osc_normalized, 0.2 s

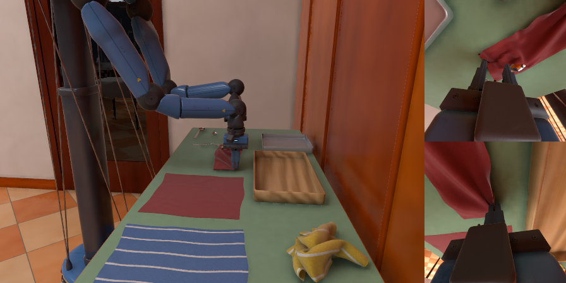R 524 -35 24, 0 0 -100, 100 1 0, 2. L 507 178 78, 0 0 -100, -71 -71 0, 37. Base. Camera 597 -1183 468, -14 95 -29, 99 14 -1

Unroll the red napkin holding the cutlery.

[0.000, 0.000, 0.000, 0.000, 0.000, 0.000, 0.93, -0.039, -0.033, 0.011, 0.000, -0.001, -0.238, 0.21, 0.000, 0.000, 0.000]
